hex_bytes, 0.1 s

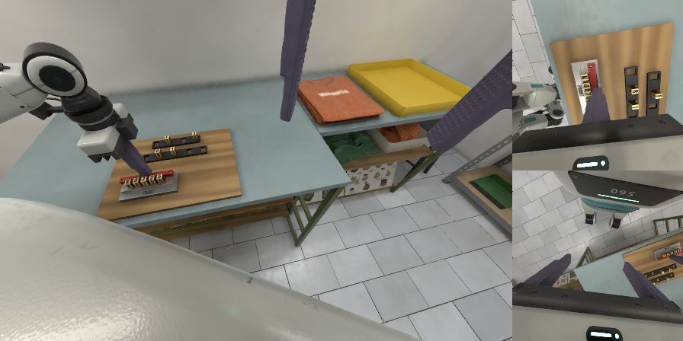R 100 98 139, 0 100 0, -95 0 31, 128. L -305 372 283, 0 100 1, -21 -1 98, 0. Base. Camera 432, 0 79 61, 100 0 0

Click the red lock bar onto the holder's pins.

800800800800800800000800800800800800800FF3800800800
